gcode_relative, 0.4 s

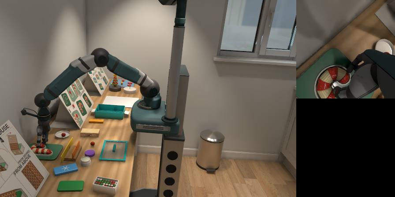R 595 277 895, -4 60 -80, 6 -80 -60, 19, tips 17 25 124, 16 75 108, 6 44 75. Base. Camera 31 1397 1621, 2 -93 -36, -100 -5 6

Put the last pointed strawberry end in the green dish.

G91 G1 X0.7 Y-5.2 Z18.0 A0.0 B0.0 C-0.5 S25.2
M100 (thumb) -0.9 1.4 -17.5
